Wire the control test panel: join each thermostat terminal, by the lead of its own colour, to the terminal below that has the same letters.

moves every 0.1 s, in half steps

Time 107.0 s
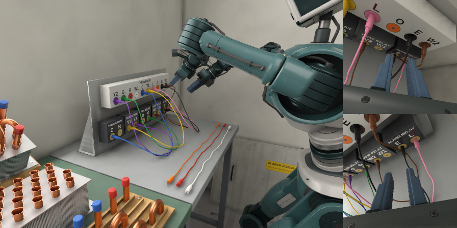C517 R521552524425565511546539580021e628505548 L497539504446566553535461585022e513493404

R549482492505524494500 L505508415493476500500
R543492494504528492500 L500514401491470501500e495470459
R538500497506532491500 L496518392490466500500e497472458
R535504497506534491500 L493520389489466498500
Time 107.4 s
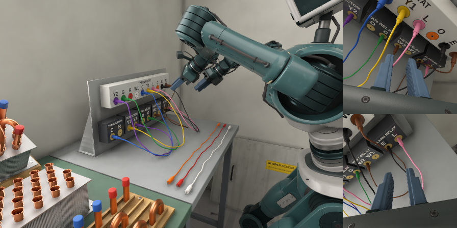C517 R530551522433568529564533569021e628503548 L497542483436568536516466593022e512487395

R534504495506534491500 L495520388488464497500
R536504496505534489500 L497518386490464497500
R536506496503534490500e459470488 L497520386490464497500
R536504496503534490500 L494522386489464495500
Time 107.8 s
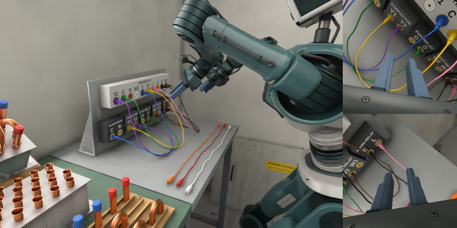C517 R537552521447571546581527551021e621498546 L497546459431571514491472596022e510485386

R536504496503534490500 L495520388489464495500
R536504496502534489500 L497520386489464495500
R536506496502536489500 L498520388491464494500
R538510495502536489500 L499526390491464491500e496502451
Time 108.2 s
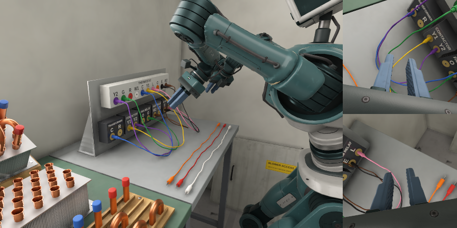C517 R545553520466574558594520529021e612494544 L496551435433574492465479592022e508485375

R539518492500534490500e460482482 L504532393491464491500
R540530491499534491500e460488482 L509538400493464493500
R542542489497534490500e459500485 L515548405493464493500
R543556488497534490500e456518490 L523560412491464491500
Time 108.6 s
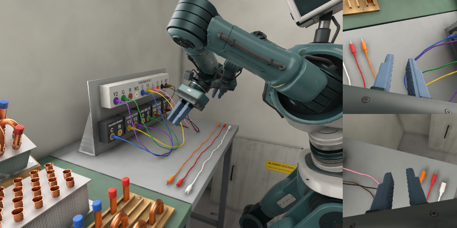C517 R553559518484576563599514507021e603492540 L498558416441576474444485582022e507488366

R545566487497536490500 L529568417493464490500
R547574486497536490500 L533574419494464492500
R547574486496534491500 L532574422496466491500
R545572484494534492500 L531572423496466491500
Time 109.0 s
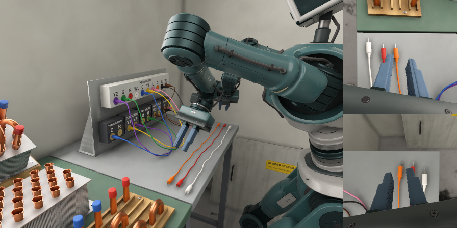C517 R563574515506578562598507481021e594500539 L504574399455578457424493565022e504497361

R544568486494534492500 L530568426496466491500
R537560486495528494500 L527560438497472492500
R529548489496522495500 L522548452500478493500
R521534492498516497500 L517534465499484496500
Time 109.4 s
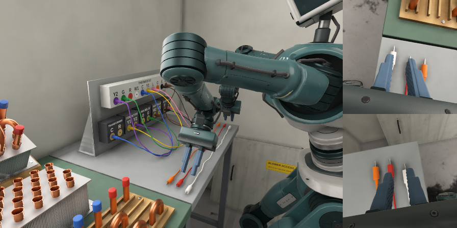C517 R571588512524579556591501459021e590509539 L510588384472580447411499546022e503505354

R514520495496510498500 L509520479499490498500
R506510498 L503508490
L500502497
hold
hold
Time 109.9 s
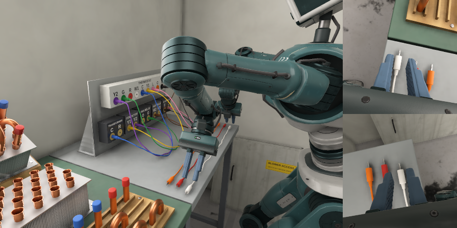C517 R572589512526580554590500457021e590511540 L511589382473580446410500544022e503507352

R500504500506500498500 L500506500496500501500
R501512502509500496500 L499512498491500504500
R500522503514500492500 L498520497487498507500
R501526504517500493500e460518475 L499526498486498508500
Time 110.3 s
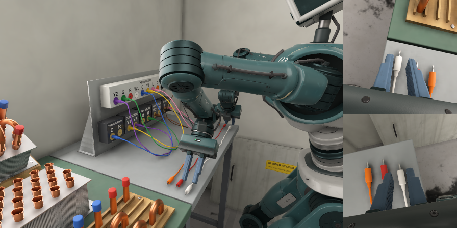C517 R572592512529575559590500456021e586513537 L511592382472576441410500543022e502509357

R501528502514500495500 L499528498487500507500
R501524502508500497500 L499524498492500503500
R501518502 L499516498
R498510501 L500510500
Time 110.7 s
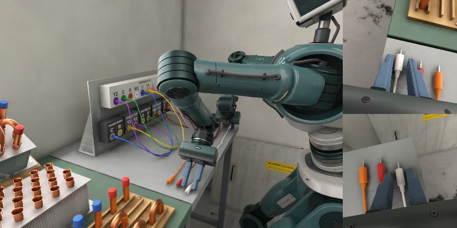C517 R573597513531570564590500456021e581517534 L510597381470571436409500542022e501514362

R500504500 L500504500500500500500
hold
hold
R500502500497500500478 L500502500500500500479
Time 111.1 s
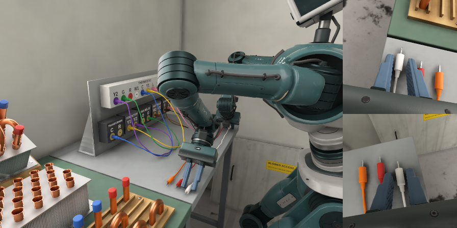C517 R573597513531570564590500456021e581517534 L510597381470571436409500542022e501514363

hold
hold
R503502498500500500500
hold
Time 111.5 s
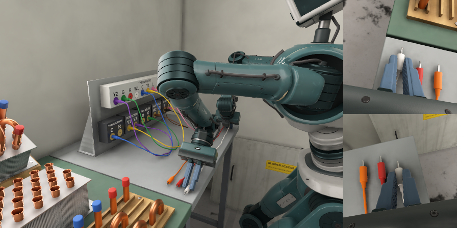C517 R572597513530571564590501457010e581517534 L510597381469570436409499542011e501514363

hold
R502498499499498498500 L502498499500502497500
R500488497499496498500 L503488500500504497500
R498470497500492500500 L501470504500508500500e503474500
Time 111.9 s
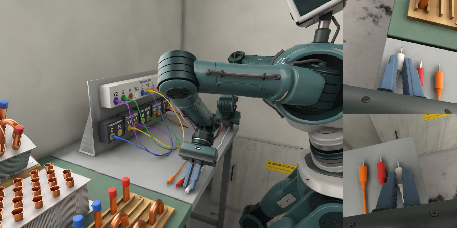C517 R572596513530570564591500458010e581516534 L511596381469571436410500544011e501513362

R494452495500488500500 L500452510500512500500
R488436494500482500500 L497436517500518500500
R481426494500478500500 L490426527500522500500
R469420495500472500500 L481422541500528500500
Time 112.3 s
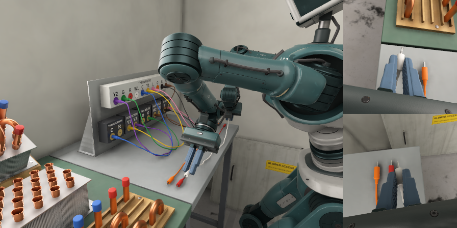C517 R570583511521571567595500470010e583507534 L510583385461571441416500555011e502504362

R459426495500468500500e504426482 L470426554498534501500
R450432496502464499500e503416473 L460432564498536501500
R446436497502464499500 L453436568500536500500
R444440498500464500500 L453440571500538500500
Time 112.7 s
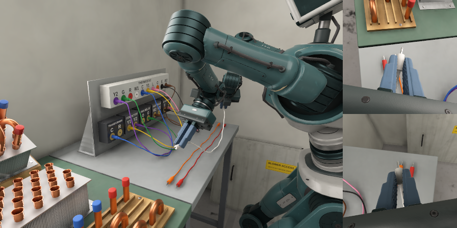C517 R560568510504570571600500495010e584492530 L502568398447571453433500574011e505494364

R442442498498462501500 L454440576500538500500
R440446496500462500500 L453444578500538500500
R438452493500462500500 L455448582500540500500
R439462490500462500500 L459456587500540500500e511474519
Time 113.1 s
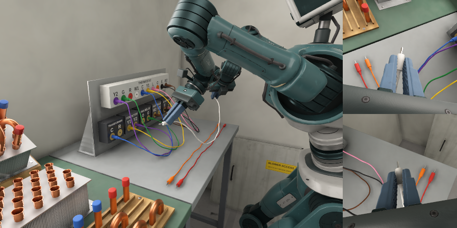C517 R549558510487570570598500519010e589486530 L493557412438571467453500589011e507487366

R438472486498462501500 L465464592500540500500
R438482483498462501500 L469470597500538500500
R439490480500462500500 L470474598503538500500
R438492479500462500500 L470476601503540500500
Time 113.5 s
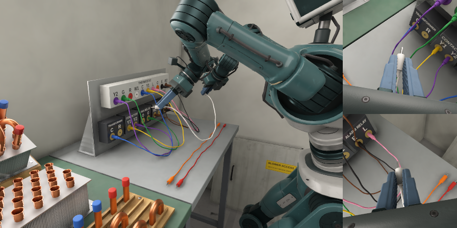C517 R534552506466571562587500549010e590484530 L485549435430571488484500599011e509484373

R436494477500462500500 L471478600500540500500
R437498481498464501500 L473480596500538500500
R438506486498466501500 L475484588500534500500
R439516495498470501500 L476490572502530499500
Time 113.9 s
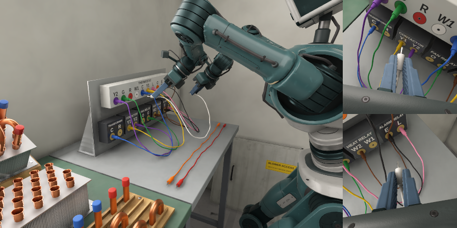C517 R522551502452571552573500568010e589486530 L480545453430571506508501600011e509485380

R441530503500474500500 L477496554502526499500
R442544512500480500500 L479500535501522502500
R441554518498482501500 L479504522501518502500
R442560525498484501500 L479510515500516500500
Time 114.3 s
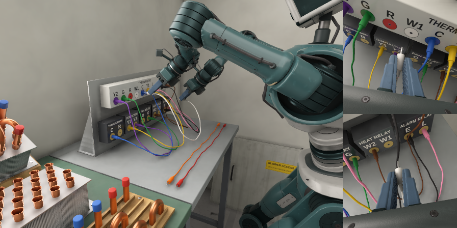C517 R507560504443571542559499581010e586493532 L474544464432570520528500596011e508488381

R443562527501486502500 L480510510500514500500
R446560524501486502500 L481510509500514500500
R452554522498486501500 L483508507500514500500
R457548519498488501500 L486508508500512500500
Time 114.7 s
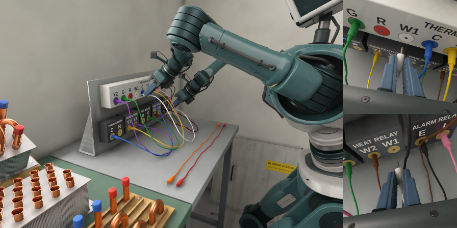C517 R497571509439571537551499586010e582502532 L471546466434571526537500593011e507490379

R465540516500490500500 L489506505500510500500
R475528510500492500500 L491504504502508499500
R484516509500494500500 L494502502502506499500
R492510503 L498500501500504500500
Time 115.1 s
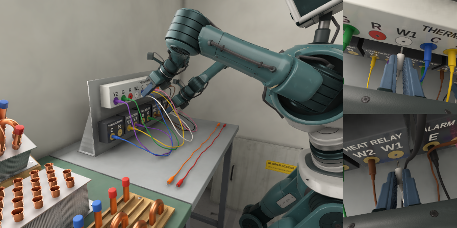C517 R490579513437571532545499590010e580506532 L468547467436571531544500590011e506492378

R496504501
hold
hold
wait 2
R498500501 L497500502
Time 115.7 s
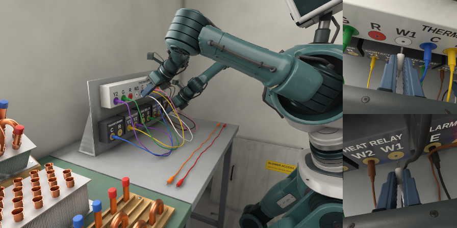C517 R490580513437571532544499590010e580507532 L468547467437571531544500590011e506492378

R497500502 L495500504
R492500503 L492500506
R488498504 L487500507
R486498505 L487500507
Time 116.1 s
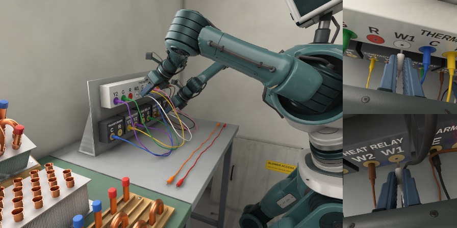C517 R488579514437571532544499590010e579507531 L466547469437571531544500590011e506492379

R486500505 L487500507
R491500504 L491500504
R494500505498500501500 L491500504
R495500504 L495500504
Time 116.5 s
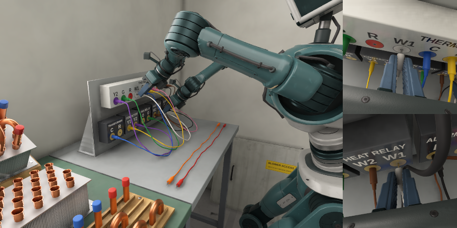C517 R486579514437571531544500590010e579507530 L465547469437571531544500590011e506493380

hold
hold
R494500505 L495500504
R489500505 L492500506
R486500508 L486500508e501496509
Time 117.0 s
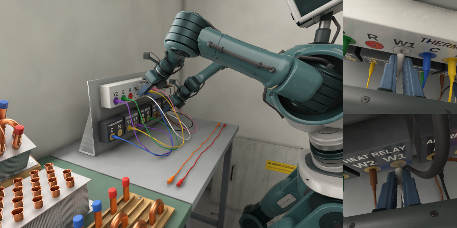C517 R486579515437571531544500590010e578507530 L465547469437571531544500590011e506493380

R483500510 L483500510
R478500511 L478500511
R475500513 L473502514
R475500513 L473502514
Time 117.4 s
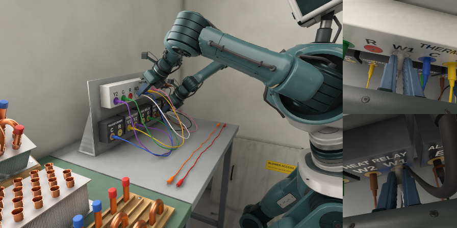C517 R484579515438572531544500590010e577508529 L463547470437572531544500590011e506493382

R477500512 L477500512
hold
hold
R484500509 L484500509
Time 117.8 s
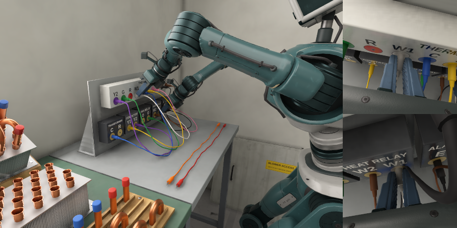C517 R484579516438572531544500590010e577508529 L463547470438572530544501590011e506493382

R491500504 L490500507
R497500502 L497500502
R502500499 L503500498
R503500498 L504500499
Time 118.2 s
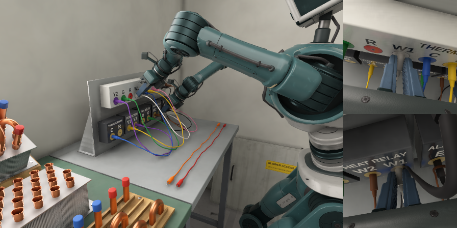C517 R484579516437571531544500590010e578508530 L463547470437571531544500590011e506493381

hold
hold
R502500499500500500511 L503500500500500500511
R500500500
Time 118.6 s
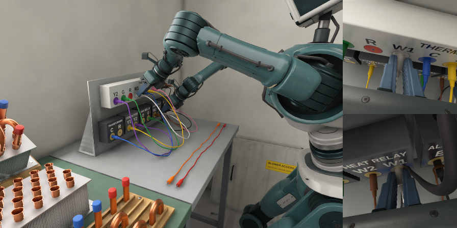C517 R484579516437571531544500590010e578508530 L463547470436571531544500590011e506493381

L500500500
hold
hold
hold
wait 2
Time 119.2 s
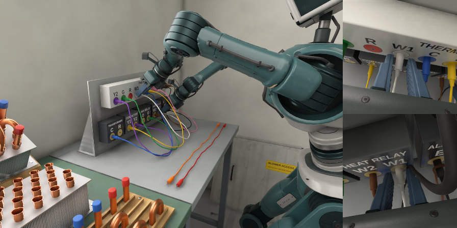C517 R484579515437571531544500590021e578508530 L463547470436571531544500590022e506493381

R509490496 L503496498500498500500
R519480491500504500500 L509492496500496500500
R534462485500508500500 L519486491500492500500
R549448479500512497500e520456503 L525482487499490498500
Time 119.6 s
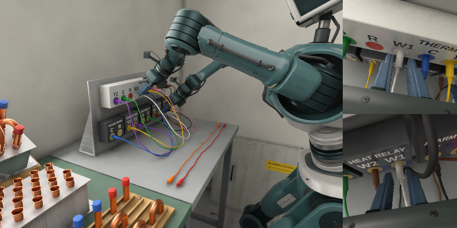C517 R488575514437571533547500588021e580505531 L465545469435571529541500591022e506491381

R562434473500514497500e524446502 L530478483499486498500
R568426468500516497500e530444503 L533476481499484498500
R570424471499516498500e530448500 L535478480499484498500
R570430474499518498500 L534480475499482498500
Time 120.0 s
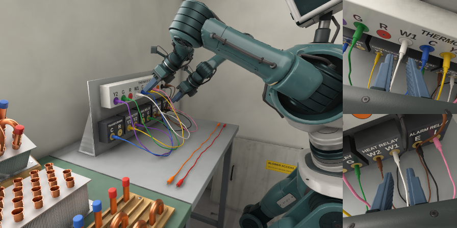C517 R500562508441571539555500584021e586493532 L471541466434572523533500595022e508487381

R567442483499522498500 L530488463499478498500
R564458496499528496500 L524498451500474497500
R561480513499532496500 L516512434500468497500
R559494524498536497500 L514522421499464496500
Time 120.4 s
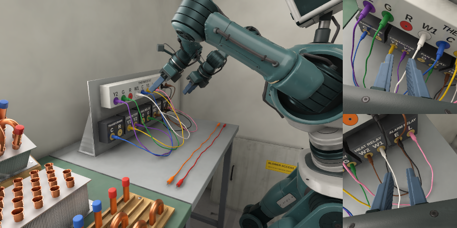C517 R514551505450572547568500573021e590487531 L477539457432572511516499599022e509484378

R555502532498538497500 L512526415498462497500
R553504533498538497500 L511528413499462498500
R555506534498540497500 L511530410500462497500e498500467
R555508532499540498500 L513530412499462496500
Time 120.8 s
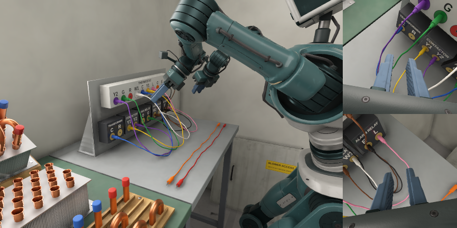C517 R528552513468575558588500548021e593486533 L480546436434574490485500599022e509484371

R555508532499538498500 L514530413499462496500
R553512533496538498500 L514534413500462497500
R552522527496538498500 L517540421500462497500
R548536519497538500500e499512506 L521548430502460496500
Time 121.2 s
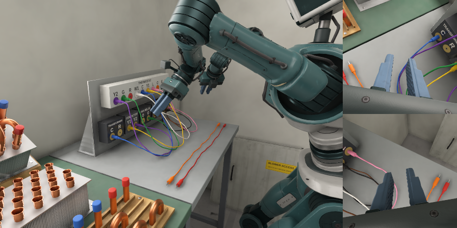C517 R540554519486576563598500522021e596488535 L483553418441576473458500591022e508487364

R545552514497538500500e488518501 L525560440502460496500
R541564509497540500500 L527568446500462497500
R539570506497538500500 L528572453500464497500
R540576503497538500500 L530574453502462496500
